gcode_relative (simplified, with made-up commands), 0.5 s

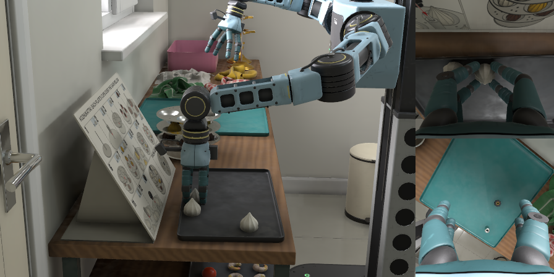R 460 -312 221, 28 20 -94, 58 -82 0, 112, tips 18 -66 131, 19 66 131, -19 66 131, -19 -66 131. L 492 509 25, 0 0 -100, 0 -100 0, 16, tips 19 17 130, 19 -16 131, -19 -15 131, -19 15 131. Base. Camera 400 1782 564, 5 -95 -30, -100 -5 1

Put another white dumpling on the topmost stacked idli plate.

T1 G91 G1 X0.0 Y0.0 Z0.0 A0.0 B0.0 C0.0 S111.3
T2 G91 G1 X2.3 Y-11.3 Z17.4 A0.0 B0.0 C0.0 S1.1
